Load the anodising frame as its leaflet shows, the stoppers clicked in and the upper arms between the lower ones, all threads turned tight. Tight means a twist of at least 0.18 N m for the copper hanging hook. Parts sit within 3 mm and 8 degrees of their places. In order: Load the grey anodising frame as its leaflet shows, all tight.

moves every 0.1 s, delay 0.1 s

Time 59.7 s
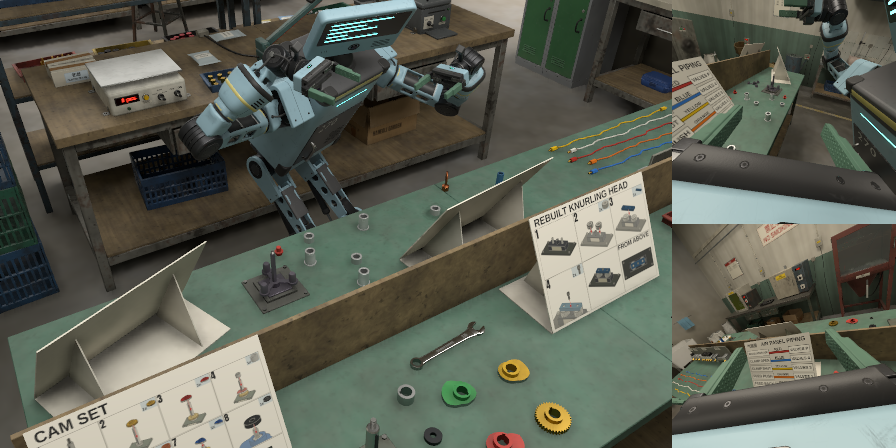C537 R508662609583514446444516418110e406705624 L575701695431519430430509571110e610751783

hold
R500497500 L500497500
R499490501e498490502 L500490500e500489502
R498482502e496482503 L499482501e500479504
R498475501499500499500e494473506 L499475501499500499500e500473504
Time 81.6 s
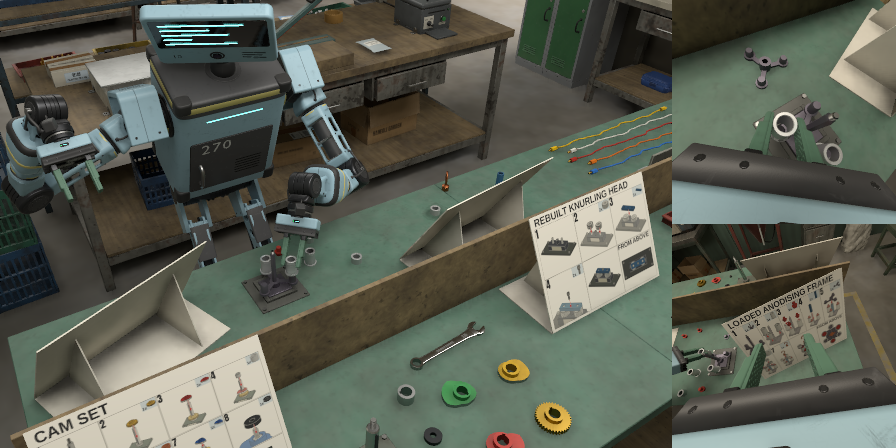C537 R364685523546563437419500441054e301716575 L470758548483571432403500524029e512752648

L501513500
L500515500
L500513500
L500508500
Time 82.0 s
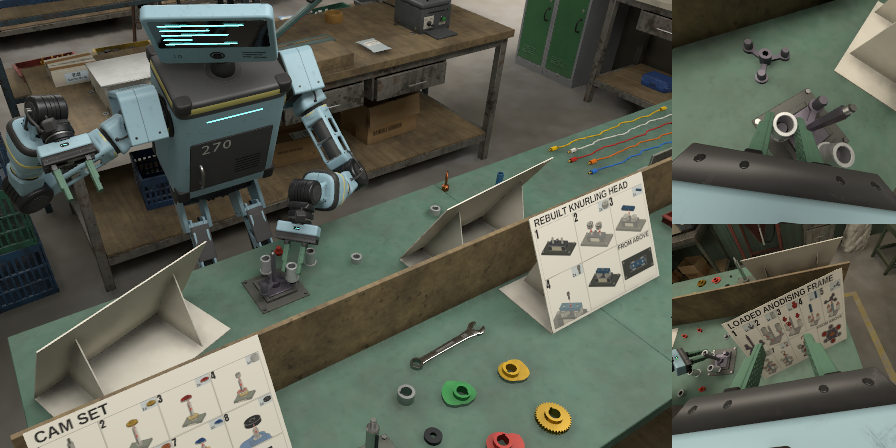C537 R364685523546563437419500441054e301716575 L471764548483571432403500524029e511754650

L500504501
L500502500
hold
hold
L500501500500500500515
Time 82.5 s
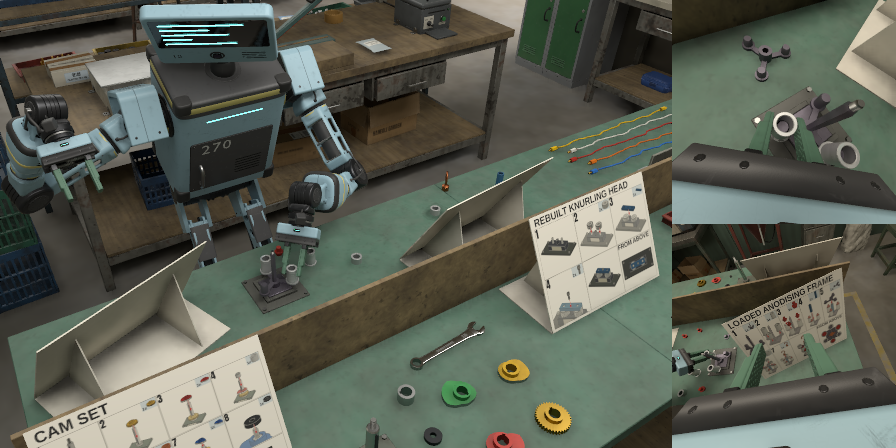C537 R364685523546563437419500441054e301716575 L471765548483571432403500524029e511754651

hold
hold
hold
R504502501 L500496502
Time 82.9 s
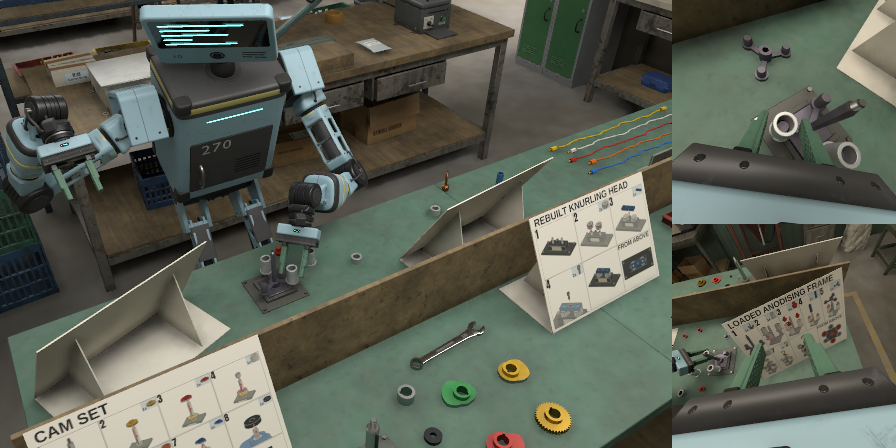C537 R364685523546563437419500441054e301716575 L471765548483571432403500524044e511754651

R511506502500499500500 L501488505
R522511504500497501500 L506476509500496500500
R534517506501495501500 L515467513500490500500
R542521508501494501500 L529467513500484499500
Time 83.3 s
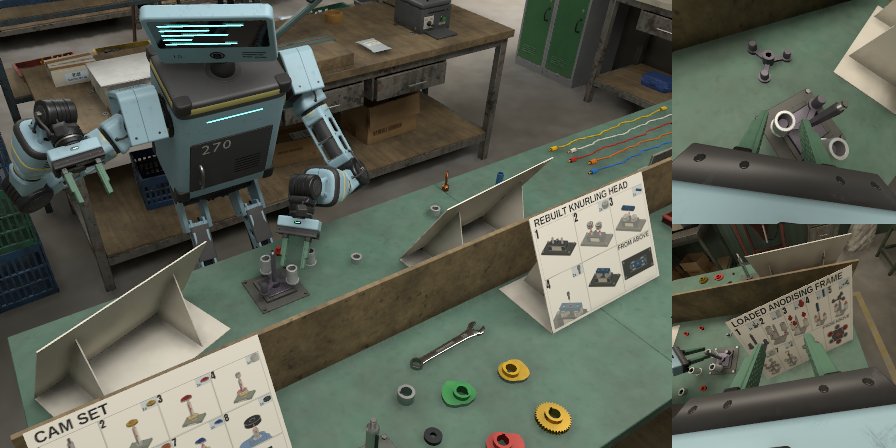C537 R373690525547564440422500438054e301714574 L474756552488571431401500517044e513753651

R547523510501494501500 L545477511500479499500
R545522511501494501500 L551488508500478500500
R537519510501495501500e499479495 L547497505500480500500
R531517509500495501500e513501486 L541501502500482500500e512494505
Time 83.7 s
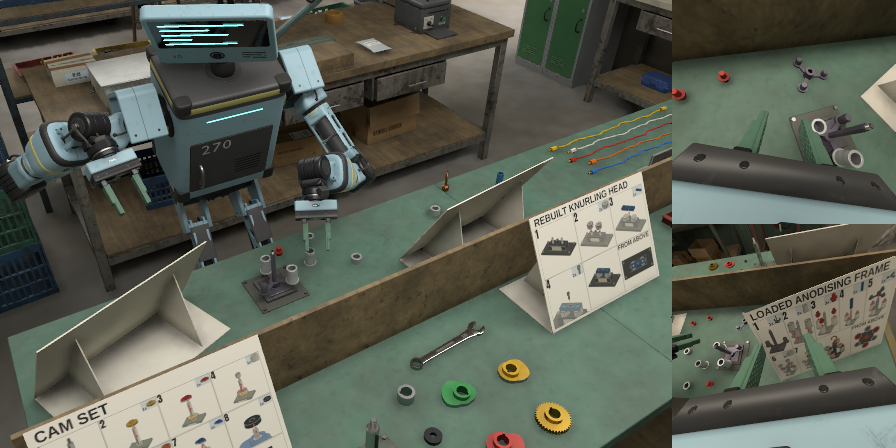C537 R391700529551566445427499432054e300705573 L493749555509571430401500487044e517751653

R533518510501495501500e527519477 L543504501501482499500e520486506
R541522513501494501500e537527473 L551506500500479499500e527478506
R546523516501494501500 L557510500500476500500e528474506
R547525519501494501500 L559515500500475500500e524474503
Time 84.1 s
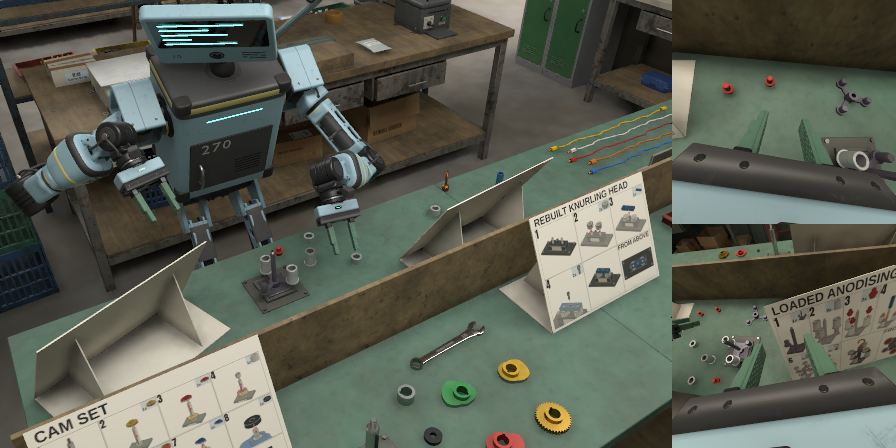C537 R408709534554568450433499426054e314715562 L514752555530571436409500458044e528743655

R545525520501493501500 L557517498500475499500e519475499
R543527520501493502500 L552522496500475499500e512477493
R543527522501494502500 L544523494500478500500e507479489
R543526523501494501500 L532522492499484500500e503482487
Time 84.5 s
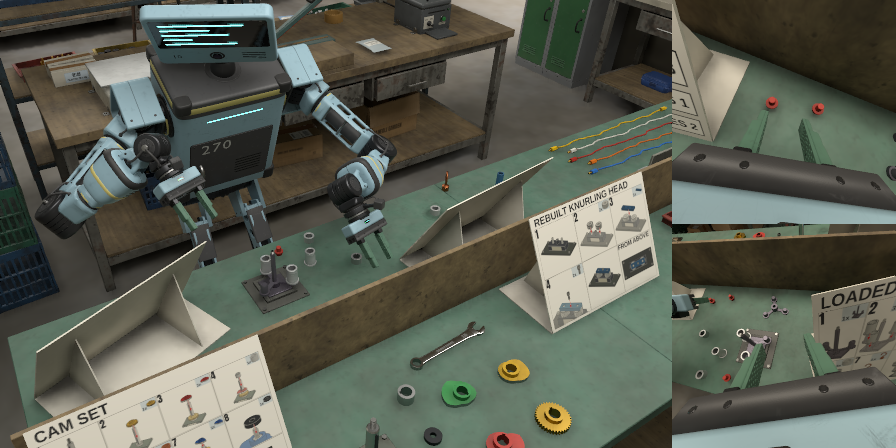C537 R427720543557570456440498420054e333725556 L536761553551571451430501428044e533733653

R542527524501493501500 L519517494500490500500e501487489
R540527525501493501500 L508509497e501491493
R539527526501494502500 L501503498500499500500e502494498
R540528527501494502500
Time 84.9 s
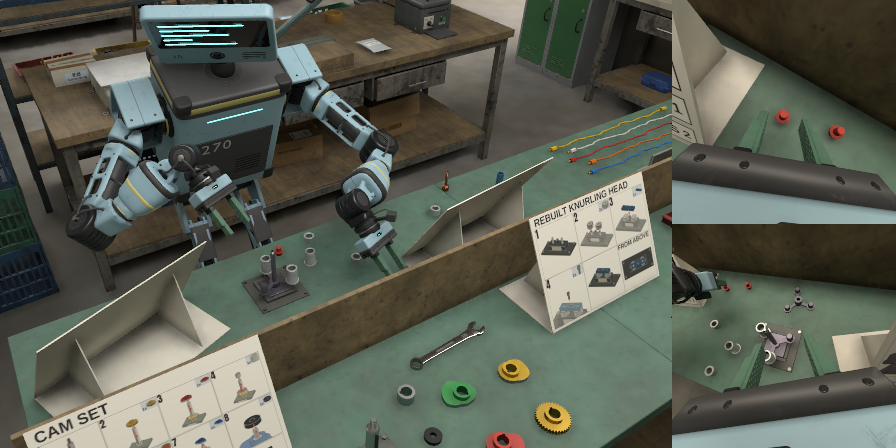C537 R444731553559572463448498415054e350733555 L542766551555571456437500422044e534729650

R539528528501493501500 L500500500
R537528528501493501500
R536529529501494501500
R535530530502494501500e531518514
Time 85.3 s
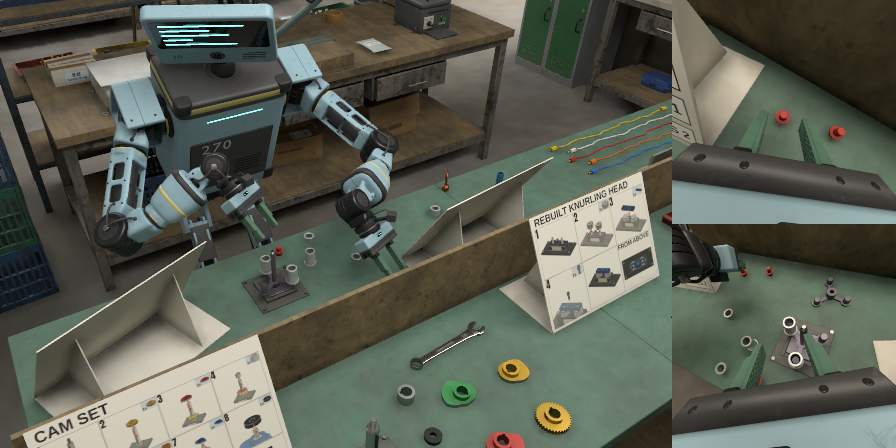C537 R461744565561573469456499410054e365740558 L542766551555571456437500422044e534728650

R533531530502493502500e527518516
R532532529501493502500
R527530525501494501500
R520527516501496500500
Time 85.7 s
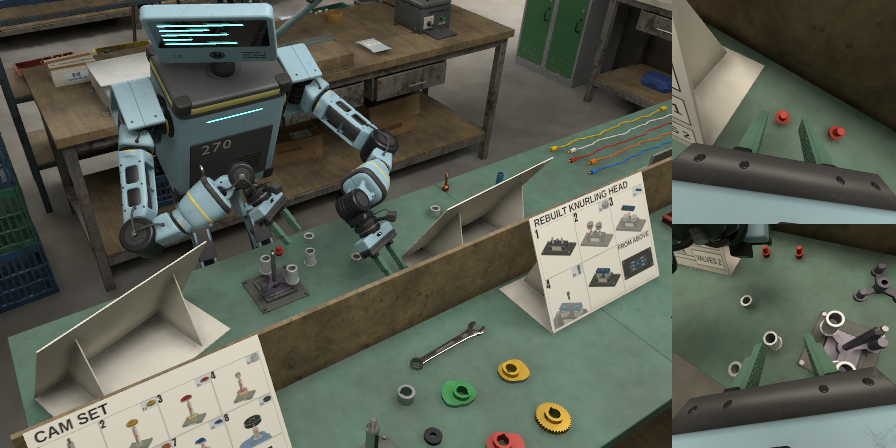C537 R475757577561575477465499406054e375747564 L542766551555571456437500422044e534728650

R512519508500498500500
R506510502500499500500
R502503500
hold
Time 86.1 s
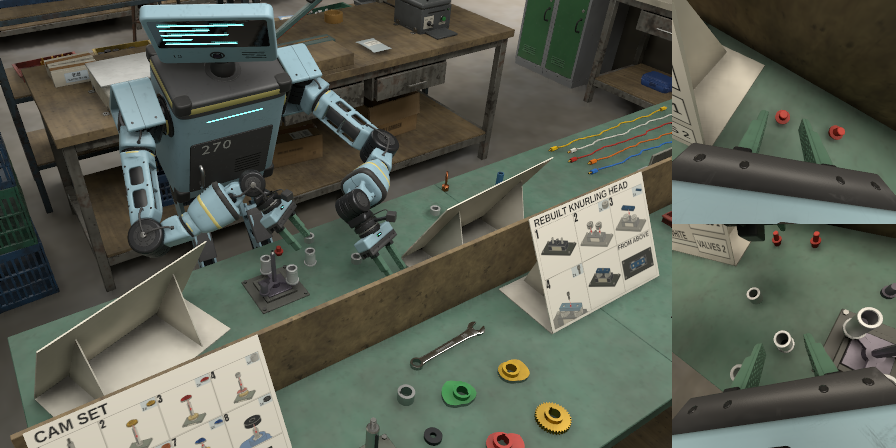C537 R478762579562576478467500406054e377748566 L542766551555571456437500422044e534728650

hold
R500500500
hold
R501504500
R504511501
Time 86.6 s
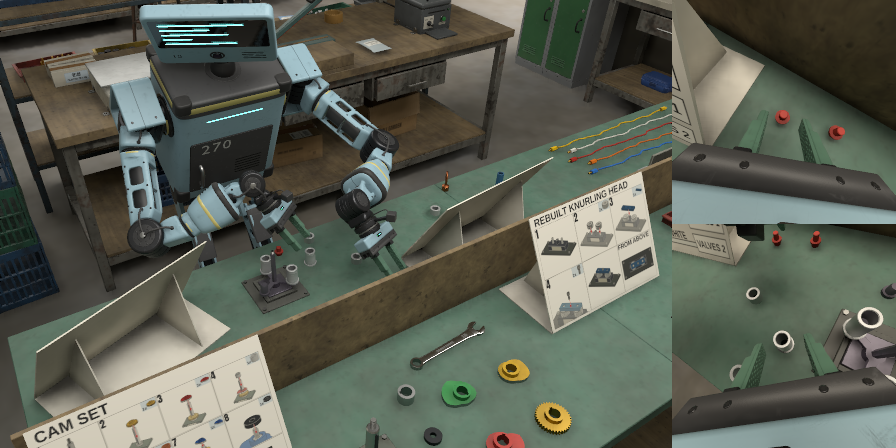C537 R478763579562575478467500406054e377749566 L542766551555571456437500422044e534728650

R508518501
R511521499
R512521498
R510516497
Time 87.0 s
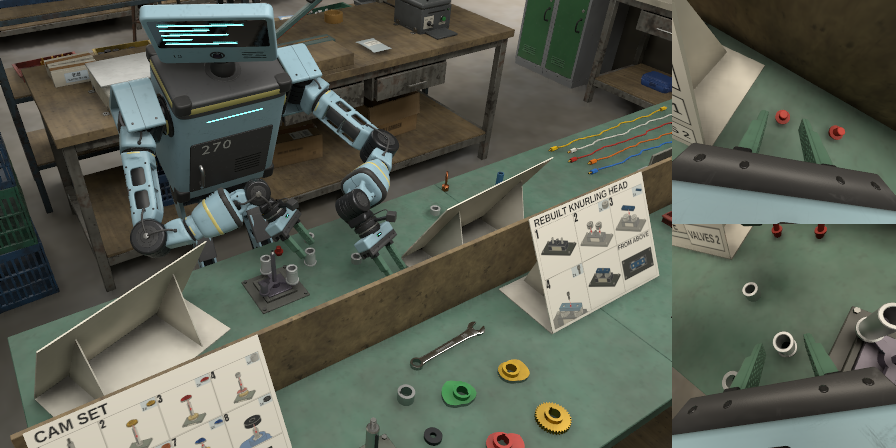C537 R483771579562576478467500406054e378751568 L542766551555571456437500422044e534728650

R506510498
R503505499
hold
R500500500
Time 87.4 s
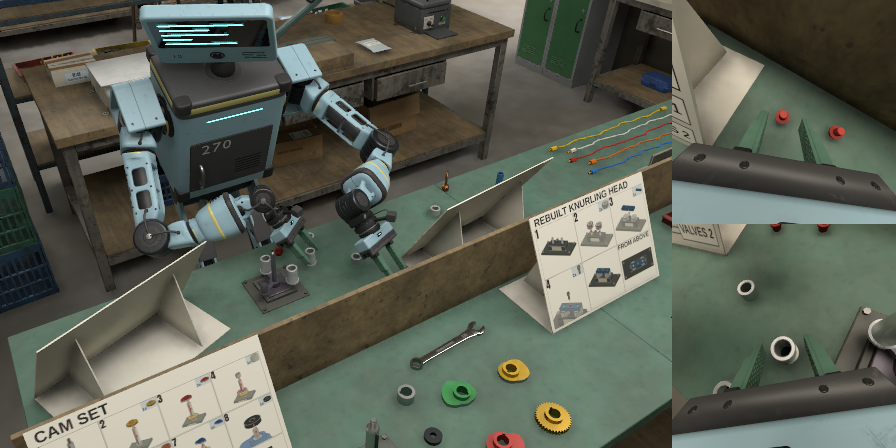C537 R484774579562575478467500406054e379751569 L542766551555571456437500422044e534728650

hold
R499500500500500500460
R500500500500500500460
R500500500500500500460
R500500500500500500464
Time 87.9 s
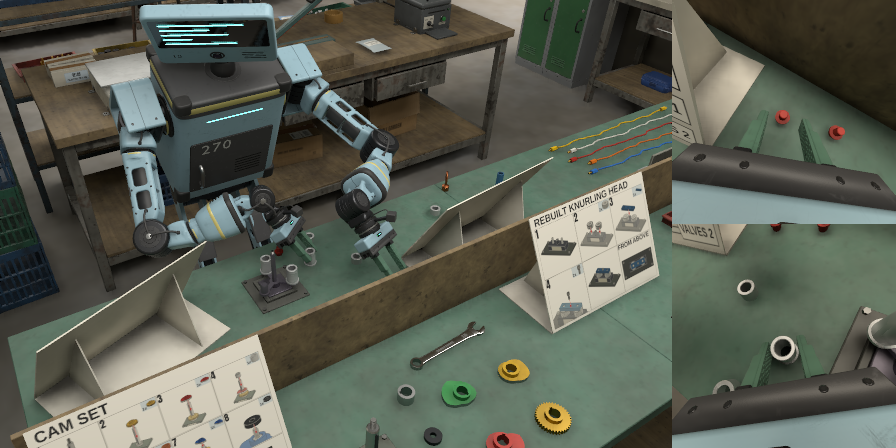C537 R484774579562575478467500406029e379751569 L542766551555571456437500422044e534728650

R500500500
hold
R500496500
R498489500
R493478501e500496496
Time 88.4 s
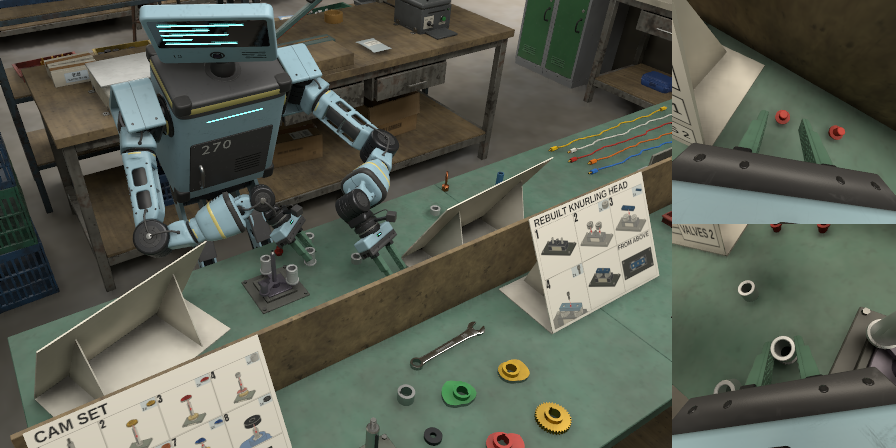C537 R484772579562575478467500406028e379751569 L542766551555571456437500422044e534728650

R485468502e496493492
R477461498500501500500e492490488
R473459490500503499500
R470461482500505499500
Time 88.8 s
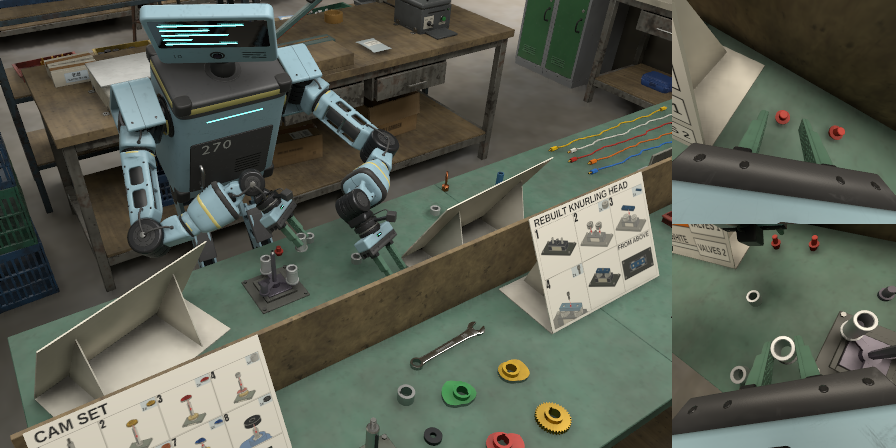C537 R475757577562575477466500406028e375747564 L542766551555571456437500422044e534728650

R468464475499506499500 L500500500
R467466471499506499500
R466469470499507499500
R465470470499507499500e471486490
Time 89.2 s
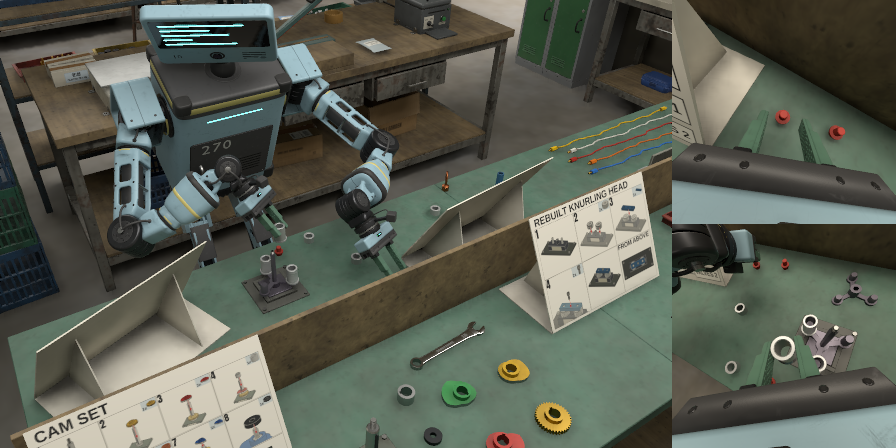C537 R461742566561573471457500410028e365739557 L542766551555571456437500422044e534728650

R464472471499506499500e469486492
R470475468499504499500e470485492
R484482462500499500500
R500496460501495501500
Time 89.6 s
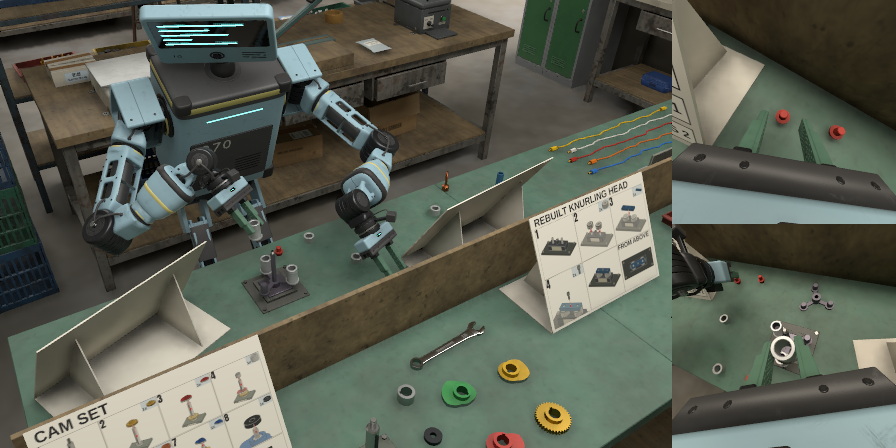C537 R449732552560573467453499412028e353733554 L541766551555571456437500422044e534728650

R513516465501493502500
R516534474501493502500
R512545485501493501500
R506546494501494501500
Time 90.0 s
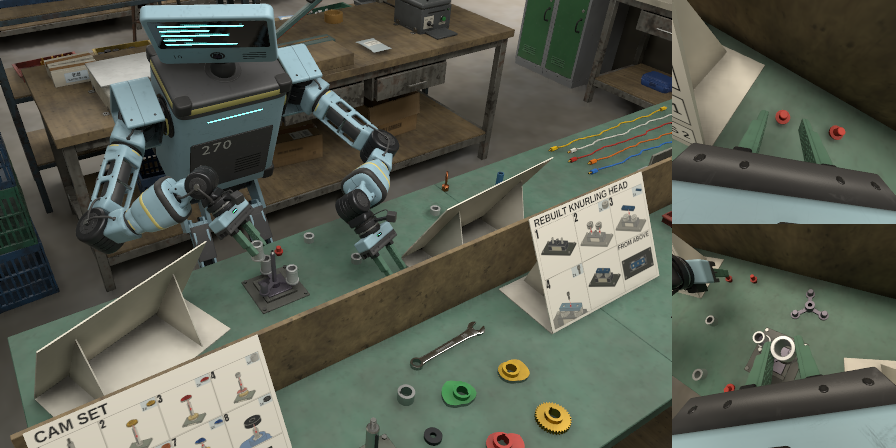C537 R454744540561575475463500407028e351735556 L542766551555571456437500422044e534728650

R502539499500495501500
R500527501500497500500e495512509
R500514501
hold
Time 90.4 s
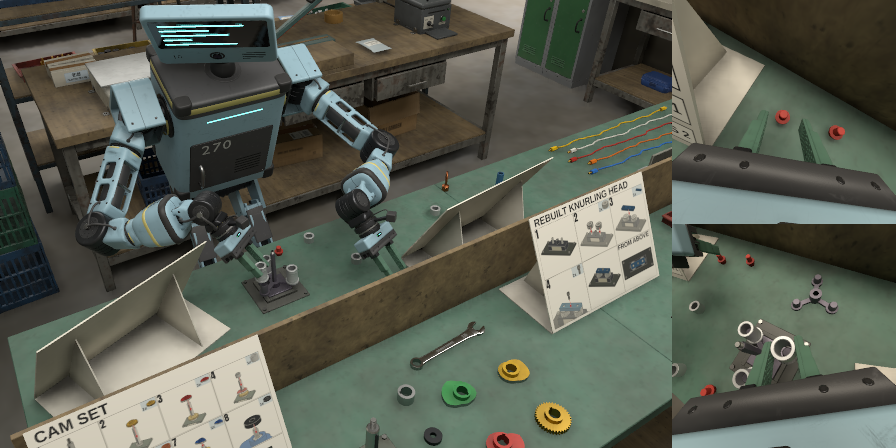C537 R455756540562575478467500406028e348740559 L542766551555571456437500422044e534728650

hold
hold
R501504501 L503505497e501496498
R502508501 L506510494e501493496
R503511500 L509512492e499496495
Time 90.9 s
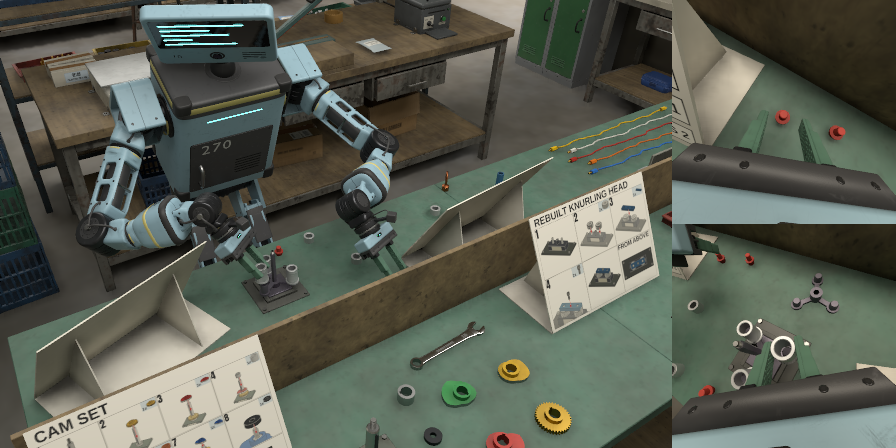C537 R455757540562575479467500406028e348741560 L542768550555571456437500422044e534727649

R502510500 L509513492e496501496
R501511500 L507512494e496501496
R500511500 L505509496e498498497
R500513500 L503505498e500498499
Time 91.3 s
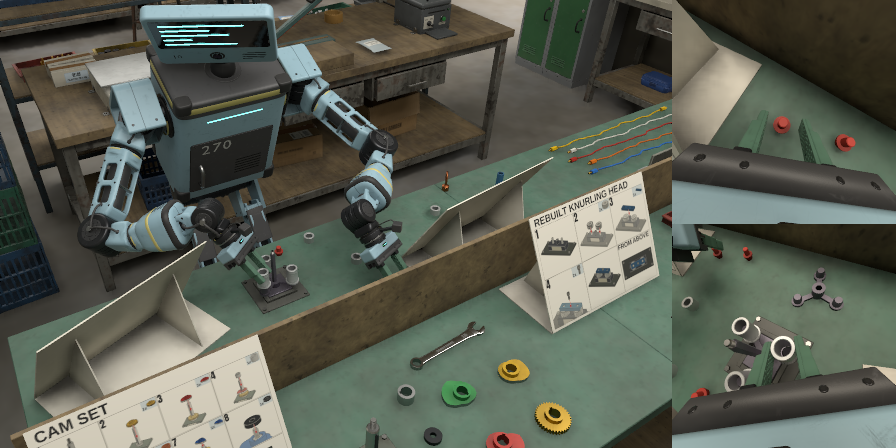C537 R456762540562575478467500406028e348742561 L546773547555571456437500422044e533727647

R500514500 L502502499e501499500
R500512500 L500500500499500500500
R500509500
L500500500
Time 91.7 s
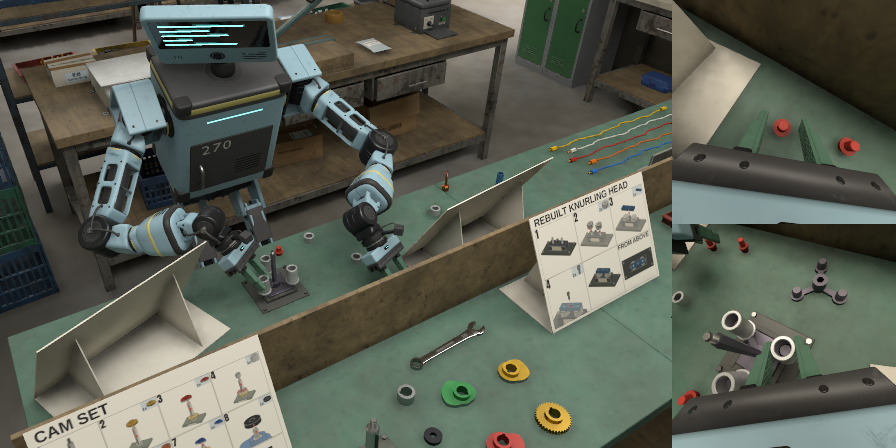C537 R456766540563575478467500406028e347744562 L546773547555570455437500422044e533727647

hold
hold
hold
R500500500500500500500
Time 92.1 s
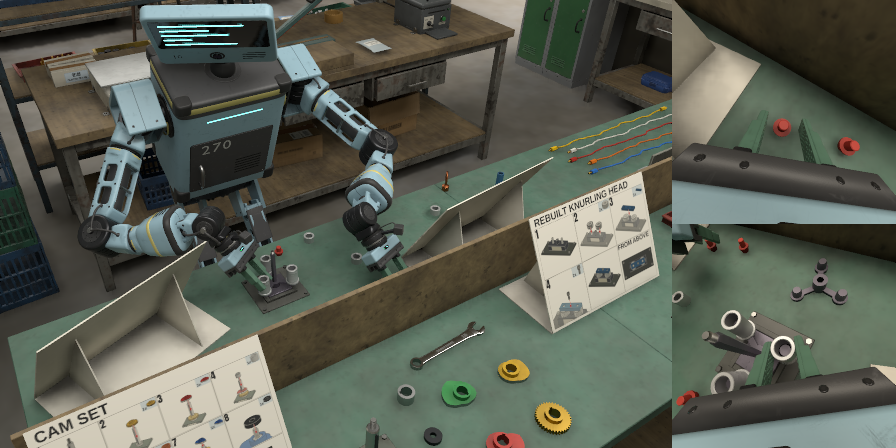C537 R456766540563575478467500406028e347744562 L546774547555570455437500422044e533727647

hold
hold
hold
R500500500500500500517 L500500500500500500460
L500500500500500500460
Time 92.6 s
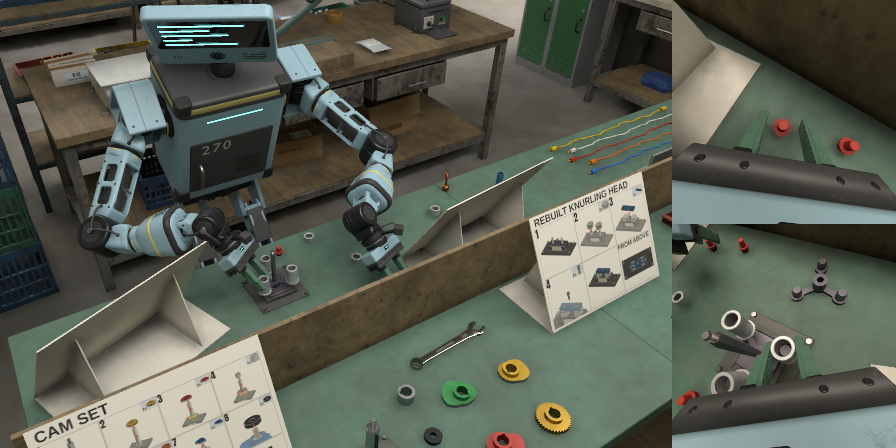C537 R456766540563575478467500406029e347744562 L546774547555571455437500422042e533727647

L500500500500500500465
hold
hold
hold
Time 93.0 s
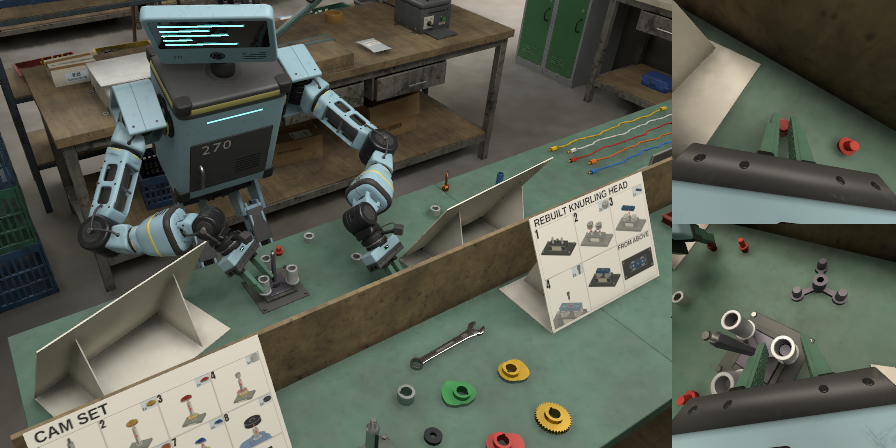C537 R456766540563575478467500406045e347744562 L546774547555571455437500422012e533727647

hold
R499497500500500501500 L500494500
R497491501 L499486501500501500500
R495478502 L490477505500505500500
R493466503500502500500 L478473510500509500500
R492457501500505499500 L467472514500512500500
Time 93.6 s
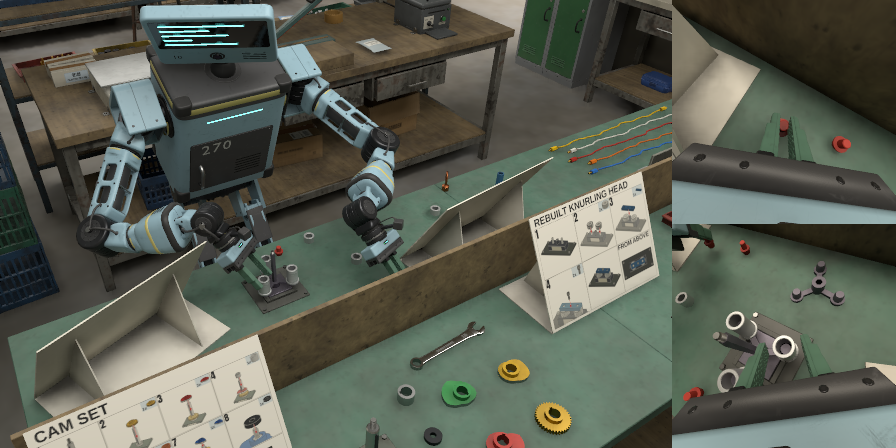C537 R454760541562575478467500406045e347740560 L543767548553570452433500426012e537724650

R493453499500507499500 L459475516501513500500
R494451496499508499500 L455479515501514500500
R494450494499508499500e513482488 L452482514500514501500
R494451492500508499500e514481488 L451484513500514501500
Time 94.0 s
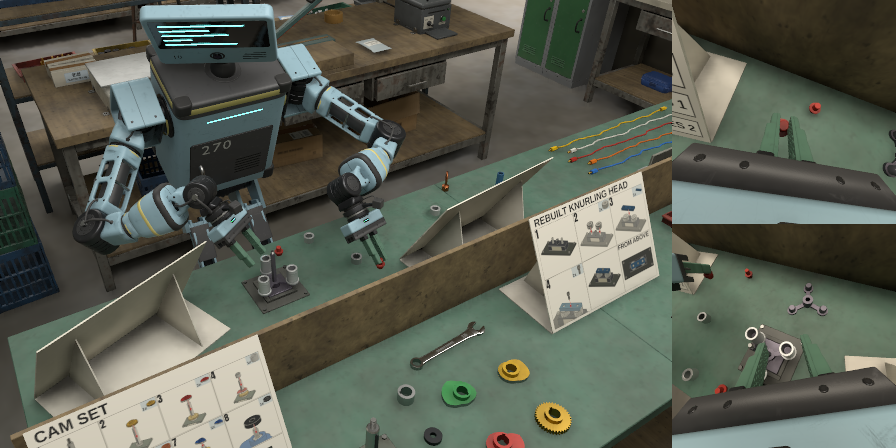C537 R451739540561574471457500410045e350733555 L526756555543570443420500440012e540722655

R495451489500508499500e514478488 L450484513501514500500
R495451486499507499500e514475488 L449486511501514500500
R495452484499507499500 L449487509500514500500
R494456484499508499500 L448488507500514501500e494497487
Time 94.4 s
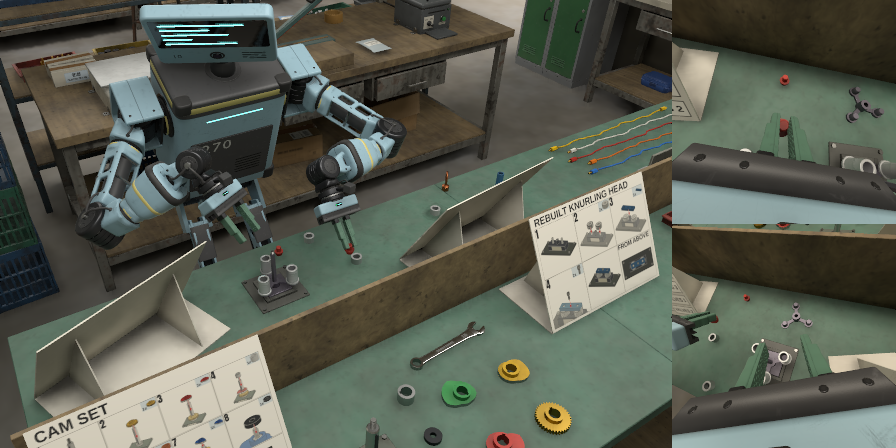C537 R449718535558573463447500415045e356723549 L505750561530571436409500458012e539721653

R495458486499507499500 L447488506500514501500e492495483
R496467490499505499500e506476493 L446489504500514500500
R498477494500503499500e499477494 L446491503500514500500
R498488497500502500500e496484496 L446493500500514500500
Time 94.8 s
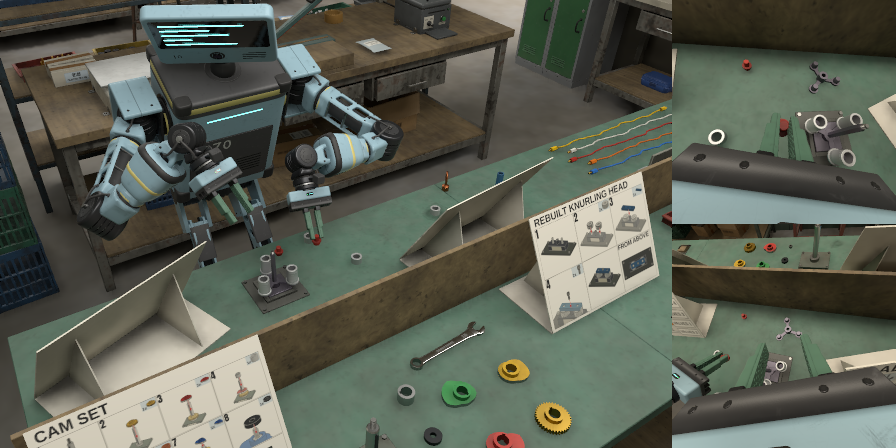C537 R447702530556572458440499420045e358712546 L482745564516570431403500477012e534719644

R499496499500501500500 L447497496500514500500
L449502491500514501500
L453509488500513501500
L467516489500511500500
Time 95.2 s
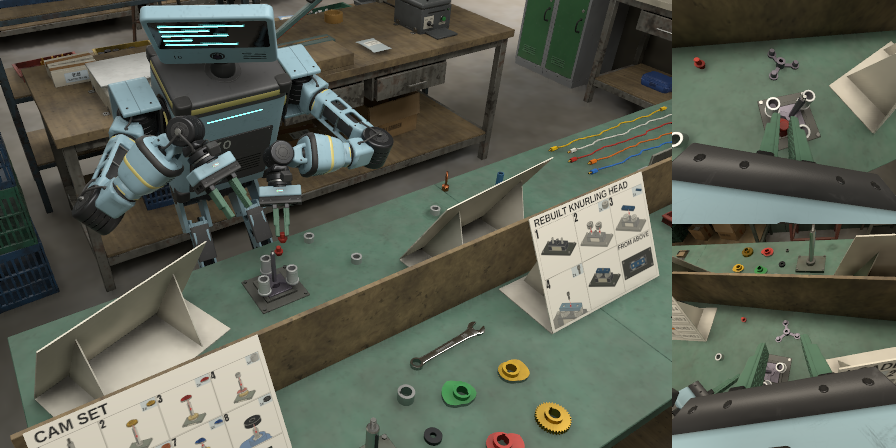C537 R447700529555572457439500421045e358711546 L459744562502571429400500498012e525721634

L484520492500508500500
L495516495
L500508498
hold
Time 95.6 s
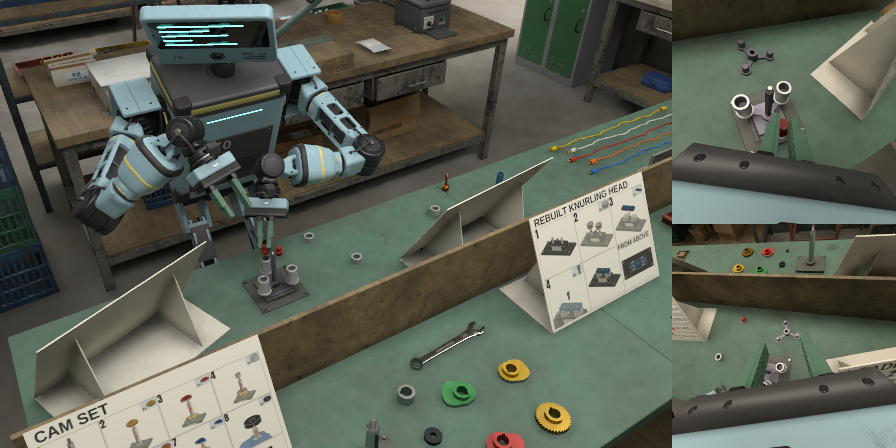C537 R447700529555571457439500421045e358711546 L453751558495571429400500507012e523724634

hold
hold
hold
L500502500
L500504500
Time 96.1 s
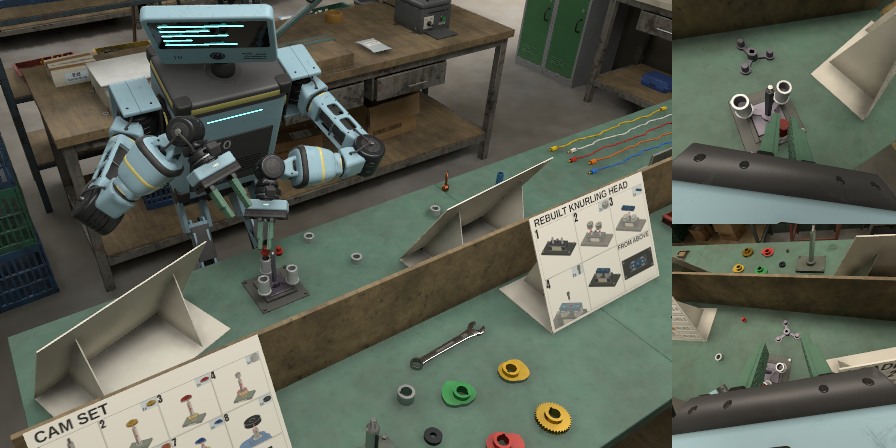C537 R447700529555571457439500421045e358711546 L453752558495571429400500507012e523724634

L499506501
L500506501
L500506500e501499501
L500506500
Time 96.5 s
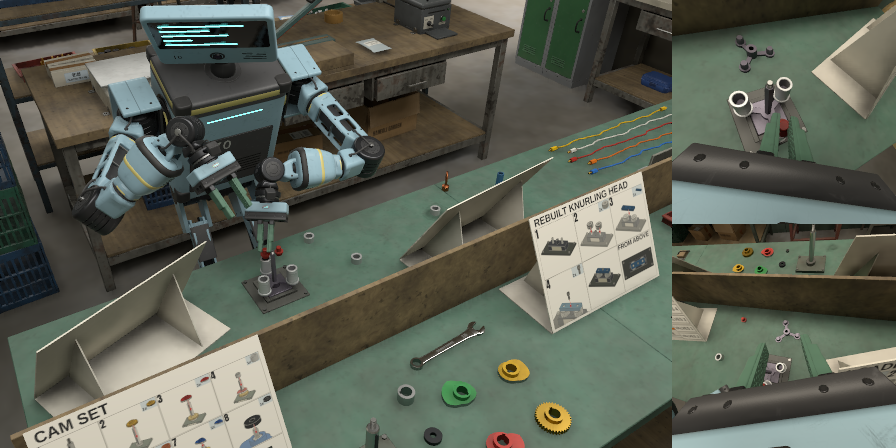C537 R447700529555571457439500421045e358711546 L453754559495571430400500507012e523725634

L500505500
L500506500
L500506500
L500506500
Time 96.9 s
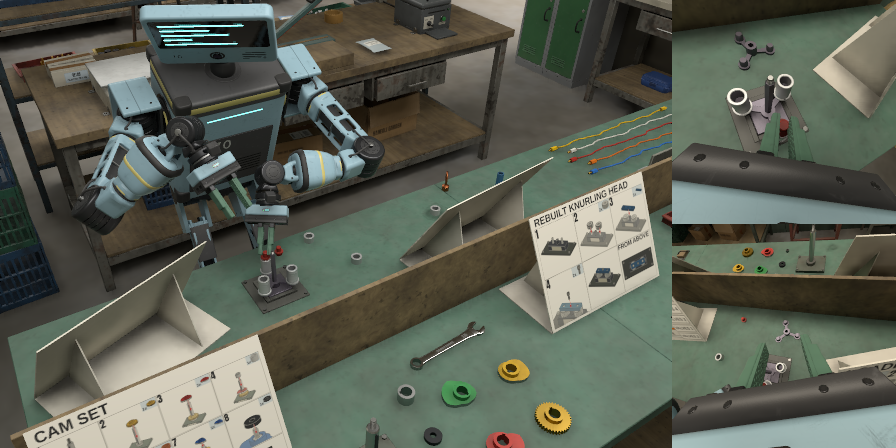C537 R447701529555571457439500421045e358711546 L453757559495571429400500507012e523726635

L500506500
L500509500
L500511500
L500514500
